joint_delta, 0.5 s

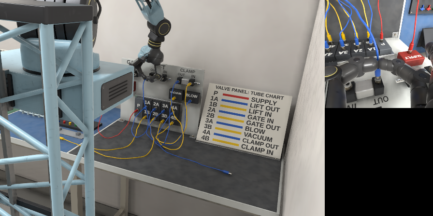R joints -21 57 -23 86 -126 -41 62, 856 151 1135, 15 25 -96, 5 96 26, 0, tips 0 -13 159, 30 94 177, 0 7 162, -30 94 177. Torso joints 828. Camera -487 -442 1528, 88 33 -34, 37 -93 6

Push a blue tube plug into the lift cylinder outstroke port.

R500503498493499496503500t500513492i500501500m500479486r500501500
